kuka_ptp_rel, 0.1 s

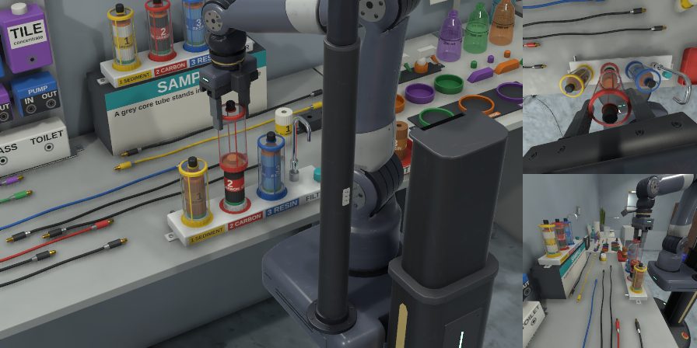R joints -25 3 102 0 76 -167, 338 126 1046, 0 -1 -100, 20 -98 1, 57. Torso joints 461. Base. Camera -965 821 1949, 70 -41 -58, -52 -86 -2

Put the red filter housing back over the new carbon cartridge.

PTP_REL {A1 0.03, A2 0.99, A3 1.74, A4 -0.01, A5 -2.73, A6 -0.01}
GRIP(47.1)
